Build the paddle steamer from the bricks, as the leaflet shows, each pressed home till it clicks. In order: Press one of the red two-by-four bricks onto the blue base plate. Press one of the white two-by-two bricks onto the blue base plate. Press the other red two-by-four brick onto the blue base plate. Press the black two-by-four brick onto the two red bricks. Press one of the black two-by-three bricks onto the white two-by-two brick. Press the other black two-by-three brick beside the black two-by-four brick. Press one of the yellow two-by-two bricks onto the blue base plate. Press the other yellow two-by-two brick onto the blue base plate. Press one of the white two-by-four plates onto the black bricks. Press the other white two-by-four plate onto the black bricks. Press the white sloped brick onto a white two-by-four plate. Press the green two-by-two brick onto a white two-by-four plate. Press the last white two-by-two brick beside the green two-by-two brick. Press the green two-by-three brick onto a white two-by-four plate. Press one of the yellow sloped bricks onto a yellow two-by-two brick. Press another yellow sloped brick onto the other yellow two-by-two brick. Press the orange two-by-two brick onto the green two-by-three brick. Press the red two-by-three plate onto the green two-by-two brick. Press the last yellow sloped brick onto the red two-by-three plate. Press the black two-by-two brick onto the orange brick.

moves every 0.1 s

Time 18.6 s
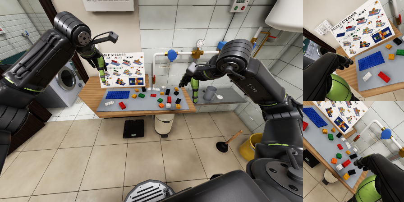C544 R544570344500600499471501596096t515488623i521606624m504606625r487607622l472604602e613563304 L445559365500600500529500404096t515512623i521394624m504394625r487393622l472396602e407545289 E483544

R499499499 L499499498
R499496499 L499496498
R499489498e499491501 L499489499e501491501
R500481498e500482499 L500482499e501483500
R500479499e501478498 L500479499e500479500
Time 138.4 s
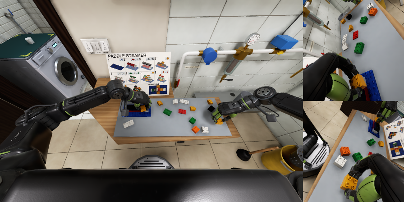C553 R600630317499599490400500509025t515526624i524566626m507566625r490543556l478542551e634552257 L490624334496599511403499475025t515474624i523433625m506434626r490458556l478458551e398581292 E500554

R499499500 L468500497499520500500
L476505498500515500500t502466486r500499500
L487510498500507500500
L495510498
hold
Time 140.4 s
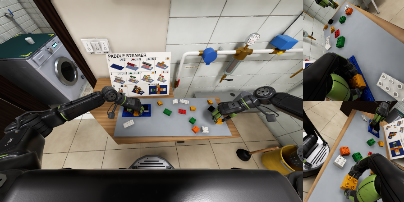C553 R600630318499599490400500509025t515526624i524566626m507566625r490543556l478542551e634552258 L478639334499599511400499501025t514474624i523433625m506434626r490457556l478458551e395583287 E500554

L499509499
L499511499
L499512499
L498514499t504465487
L498514499
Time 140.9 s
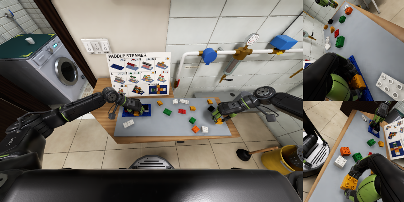C553 R600630318499599490400500509025t515526624i524566626m507566625r490543556l478542551e634552258 L479640334500599512400500501025t514476624i523435624m506436624r490457556l478458551e395584287 E500554

hold
L498509499
L498505499
hold
L498505499
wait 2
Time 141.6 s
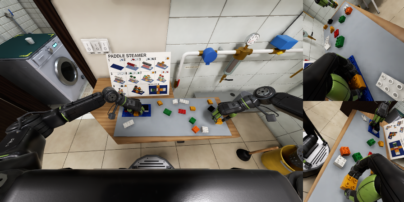C553 R600630318499599490400500509025t515526624i524566626m507566625r490543556l478542551e634552258 L479640334500599511400500501025t514476624i523435625m506436624r490457556l478458551e395584287 E500554

R495492501 L498504499t502481495i499508498m500508497
R489485503 L498502499t499500500i500501500m500501500
R475484506 L498501499t500502500i500498500m500498500
R462486510 L498498499t500504500i500496500m500496500
R452490512500499500500 L498490499t501507499i500491500m500491500r500501502l500501501
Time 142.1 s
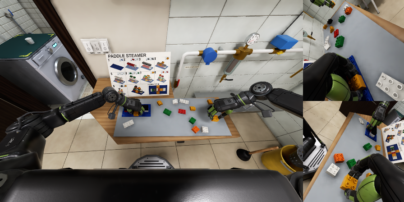C553 R590625320499599490400500509025t515526624i524566626m507566625r490543556l478542551e634552260 L478640333499599511400499501031t514479625i523433625m506433625r490457556l478458551e395584287 E500554

R448494513500498500500 L498481499500499500500t501505499i500490500m500491500r500501504l500501503
R447497513 L497477496500492499500t501502500i500495501m500494501l500501503
R447498514501499500500 L496478493499484499500t500499500r500501506l501501506e488489494
R446498513501498500500e484505535 L494485491499475500500
R447499513e480503538 L492493490499468500500t500498500m500501500r500501505l500500503
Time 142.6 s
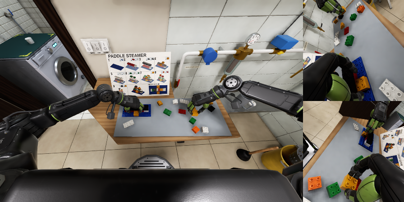C553 R562623328500599490400500506025t515526624i524566626m507566625r490543556l478542551e628555276 L477630331497600509402499479043t515482624i523425626m506424626r490459563l478460557e390580284 E500554

R447499513500498501500 L492498489499465499500i501500500r500500502l500500502
R447499513500498501500 L492499490499464498500r500500502
R447499513500498500500 L493499491499463498500
R448499514501498500500e468502536 L493499491499463498500l501501501
R448498514501498500500 L494499491499463498500
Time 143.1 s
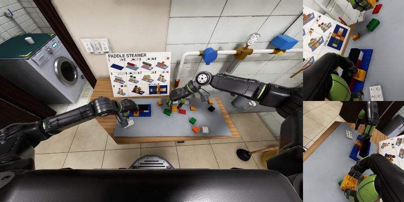C553 R534623336500599489400500502025t515526624i524566626m507566625r490543556l478542551e613557296 L473630326495600504436500423041t515481624i524425626m506425625r490459566l478461559e389586276 E500554

R448498513 L494500491500464498500
R448498513501499501500 L494500491500464498500
R448499513501498501500e457503527 L493500490500464498500
R449500513500498500500e454502525 L493501489500464499500
R449499513500498500500e451503522 L493502489500464499500
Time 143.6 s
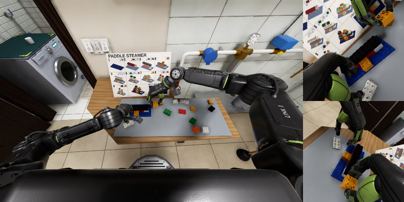C553 R505623343500599489400500498025t515526624i524566626m507566625r490543556l478542551e591559312 L469630321498600501499501400041t515481624i524425626m506425625r490459566l479461560e398598274 E500554

R448498513e450504518 L494504490500467498500
R449498513501499500500e449504514 L495505491500471499500
R453501512501499500500e451505509 L497506493500480500500
R459503510e455506505 L498505496500488500500
R475507506e471507501 L499503498
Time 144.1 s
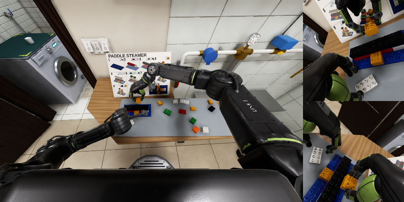C553 R479624350501599489400501496025t515526624i524566626m507566625r490543556l478542551e564561318 L467633317500600500543500410041t515481624i524425626m506425625r490459566l479461560e408607272 E500554

R491510502e487507499
R500507500
R502502499501500501500
hold
L501499499
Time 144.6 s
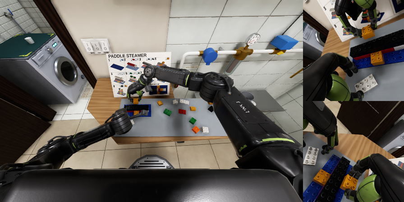C553 R477627351500599490400500496025t515526624i524566626m507566625r490543556l478542551e561564318 L467634317500600500544500410041t515481624i524425626m506425625r490459566l479461560e408607272 E500554

hold
hold
R502499499 L502499499
R503499499
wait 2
L501499499
hold
Lt500501500i500499500
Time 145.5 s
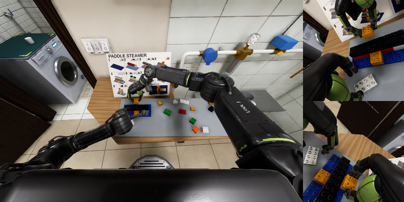C553 R477628351500599490400500496025t515526624i524566626m507566625r490543556l478542551e561564318 L467634317500600500543500410041t515481624i524425626m506425625r490459566l479461560e409607272 E500554

Lt500507501i498491501m499510495
Lt500518502i496481501m499523480
Lt500523500i494478499m500529461
Lt500523498i494479497m501519457
Rt503534487i498484495 Lt500515497i495487497m501507472
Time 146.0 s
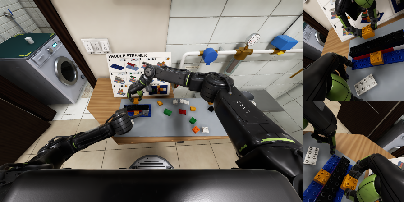C553 R477628351500599490400500496025t515526624i524566626m507566625r490543556l478542551e561564318 L467634317500600500543500410066t515508624i517397625m506456581r490459566l479461560e409607272 E500554

hold
Lm500500496
hold
R501502500 Lt500485501i499511501
R501507501 L501497499t500483500
R501514501t503533487i498484495m499484494 L501495499t500485497i500513500e499496507
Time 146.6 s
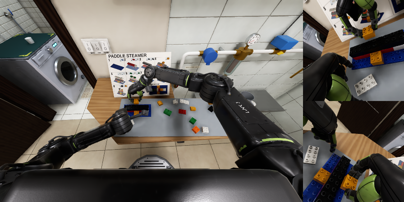C553 R477629351500599490400500496025t515526624i524566626m507566625r490543556l478542551e561565318 L467633317499600500543500410055t515500624i515404625m506456574r490459566l479461560e409607272 E500554

R501519500 L501494500t500490491i500513489e494487517
R501520498 Lt501489484i501514484e492485517
R501514497t504532488i498485495 L500500499t501490486i501511485
R501509497 L501503499t499495496i500502499
R501505497t504531488 L501504499t500492498i501507499m500500498r500500498l500499498
